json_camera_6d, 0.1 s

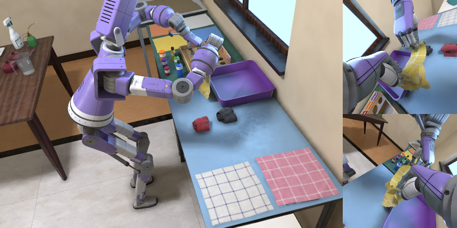R 174 -247 1551, 13 74 66, -37 -58 73, 0, tips 16 44 123, 21 58 125, 4 54 125, -12 50 122. L 138 -336 1653, 13 74 66, -90 -19 40, 0, tips 15 -42 123, 21 -57 125, 4 -56 125, -13 -51 122. Base. Camera 1876, -13 -74 -66
{"right": {"position": [0.174, -0.247, 1.551], "rotation": [-0.918, 0.342, -0.201, -0.374, -0.578, 0.726], "gripper": 0.000, "thumb": [0.016, 0.044, 0.123], "index": [0.021, 0.058, 0.125], "middle": [0.004, 0.054, 0.125], "ring": [-0.012, 0.050, 0.122]}, "left": {"position": [0.138, -0.336, 1.653], "rotation": [-0.424, 0.641, -0.639, -0.896, -0.194, 0.400], "gripper": 0.000, "thumb": [0.015, -0.042, 0.123], "index": [0.021, -0.057, 0.125], "middle": [0.004, -0.056, 0.125], "ring": [-0.013, -0.051, 0.122]}, "base": [0.000, 0.000, 0.000]}

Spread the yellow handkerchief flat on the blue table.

{"right": {"position": [0.173, -0.252, 1.548], "rotation": [-0.934, 0.314, -0.169, -0.332, -0.591, 0.735], "gripper": 0.000, "thumb": [0.016, 0.051, 0.120], "index": [0.020, 0.051, 0.123], "middle": [0.004, 0.052, 0.123], "ring": [-0.012, 0.051, 0.122]}, "left": {"position": [0.146, -0.342, 1.652], "rotation": [-0.468, 0.634, -0.616, -0.873, -0.222, 0.435], "gripper": 0.000, "thumb": [0.016, -0.050, 0.120], "index": [0.021, -0.050, 0.123], "middle": [0.004, -0.054, 0.124], "ring": [-0.013, -0.051, 0.122]}, "base": [0.000, 0.000, 0.000]}
